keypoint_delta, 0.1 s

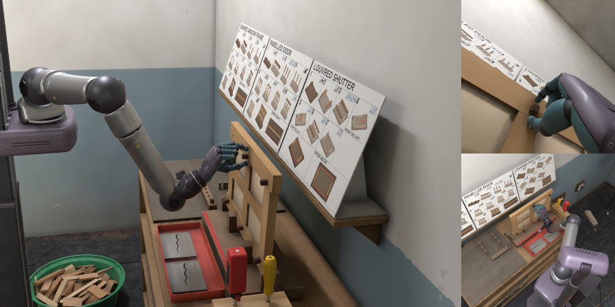R 51 555 1470, 97 1 23, 2 -100 0, 17, tips 15 23 124, 15 68 126, 7 43 70, -10 40 64, -22 40 57. Camera 1653, 1 35 94, 100 -3 0

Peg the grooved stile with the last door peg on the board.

R499500500499496499499505499t500500500i500500500m499500502r500500502l500500501
